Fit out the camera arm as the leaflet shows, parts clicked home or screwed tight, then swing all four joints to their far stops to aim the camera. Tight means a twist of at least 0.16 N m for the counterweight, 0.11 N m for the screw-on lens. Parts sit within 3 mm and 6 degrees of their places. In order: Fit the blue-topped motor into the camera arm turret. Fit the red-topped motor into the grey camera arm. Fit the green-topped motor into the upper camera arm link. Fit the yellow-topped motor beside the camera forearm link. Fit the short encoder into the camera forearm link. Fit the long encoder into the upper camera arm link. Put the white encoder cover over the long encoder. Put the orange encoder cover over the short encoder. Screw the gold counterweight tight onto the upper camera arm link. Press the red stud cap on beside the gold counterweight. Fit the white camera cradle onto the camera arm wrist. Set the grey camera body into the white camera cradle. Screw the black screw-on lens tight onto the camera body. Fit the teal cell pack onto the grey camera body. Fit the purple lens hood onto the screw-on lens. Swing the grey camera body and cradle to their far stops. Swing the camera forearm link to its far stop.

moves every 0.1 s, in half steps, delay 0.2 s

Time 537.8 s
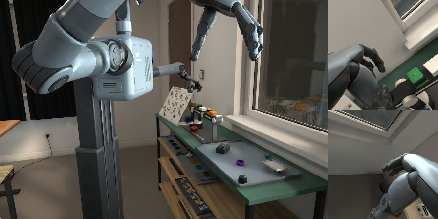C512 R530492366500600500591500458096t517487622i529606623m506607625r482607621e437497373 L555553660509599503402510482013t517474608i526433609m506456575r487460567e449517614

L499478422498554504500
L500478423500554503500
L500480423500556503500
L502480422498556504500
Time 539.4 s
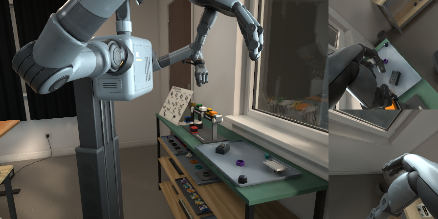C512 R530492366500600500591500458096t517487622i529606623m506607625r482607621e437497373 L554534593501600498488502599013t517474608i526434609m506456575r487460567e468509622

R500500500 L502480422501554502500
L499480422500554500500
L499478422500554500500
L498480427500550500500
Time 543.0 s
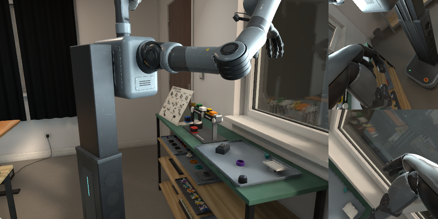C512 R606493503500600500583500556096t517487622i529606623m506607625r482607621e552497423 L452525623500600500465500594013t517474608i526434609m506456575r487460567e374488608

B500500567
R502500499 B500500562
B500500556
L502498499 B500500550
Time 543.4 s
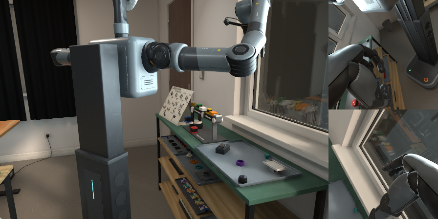C512 R603492536500600500569500572096t517487622i529606623m506607625r482607621e566497447 L427525621500600500446500584013t517474608i526434609m506456575r487460567e353488590

R500500497 B500500544
B500500537
B500500530
B500500523
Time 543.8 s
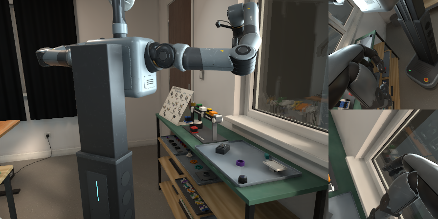C512 R596492558500600500558500581096t517487622i529606623m506607625r482607621e573497466 L410525617500600500434500575013t517474608i526434609m506456575r487460567e341487574

R500500497 B500500516
R502500496 L503500500 B500500508
B503500506
B513500514
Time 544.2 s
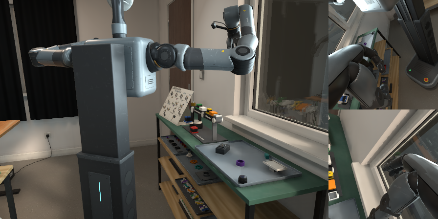C512 R592492567500600500553500585096t517487622i529606623m506607625r482607621e575497475 L403525614500600500430500571013t517474608i526434609m506456575r487460567e336487566

B527501529
R501504514 L500504510 B540502544
B550503555
B557503562
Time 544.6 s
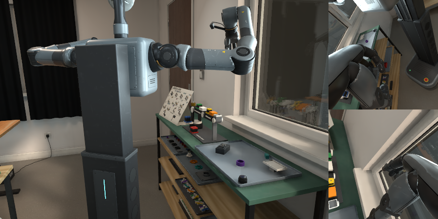C512 R591492580500600501548499588096t517487622i529606623m506607625r482607621e578497486 L399524616499600501426499567013t517474608i526434609m506456575r487460567e335487566

R496500508 L497502505 B561504566
B561504567
R496496495 B557504564
B551503554
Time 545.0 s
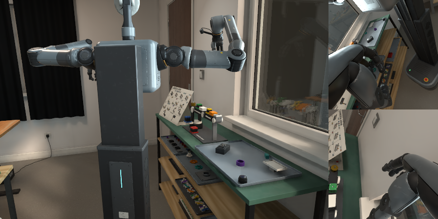C512 R580493633500600500530500595096t517487622i529606623m506607625r482607621e586497533 L385525631499600500414499551013t517474608i526434609m506456575r487460567e332487567

B541502543
B529501529
R503496488 B515501515
R506494482 L504496489 B505501502
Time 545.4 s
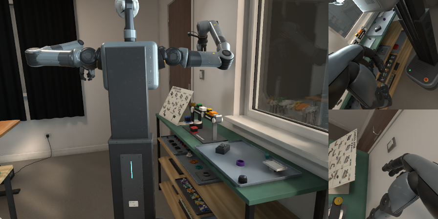C512 R564493672500600499515501599096t517487622i529606623m506607625r482607621e585497577 L371525640500600499407500537013t517474608i526434609m506456575r487460567e329487567

B500501495
B499501490
B499501485
B500501479
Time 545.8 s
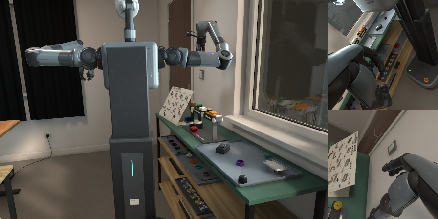C512 R564492672500600500514500599096t517487622i529606623m506607625r482607621e585497583 L371525640499600500407499537013t517474608i526434609m506456575r487460567e329487569

L499500506 B501501474
B501501469
R503500495 L503498498 B500501463
B500501458
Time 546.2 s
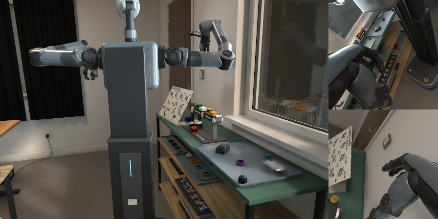C512 R571492666500600500521500598096t517487622i529606623m506607625r482607621e586497576 L377525647500600500410500543013t517474608i526434609m506456575r487460567e330487576

B501501454
L501500502 B501501450
B501501445
B501501441
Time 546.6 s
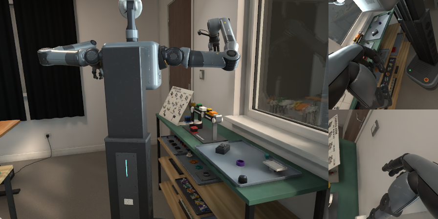C512 R585492650500600500533500594096t517487622i529606623m506607625r482607621e587497560 L390525656499600500416499554013t517474608i526434609m506456575r487460567e333487592

B502501437
R502500496 B502501433
B501501429
B501501426
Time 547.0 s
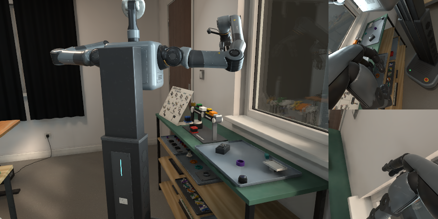C512 R599492626500600500550500587096t517487622i529606623m506607625r482607621e586497538 L409525667499600500427500568013t517474608i526434609m506456575r487460567e341487613

B502501423
B502501421
B502501418
R500500497 L502500499 B502501416
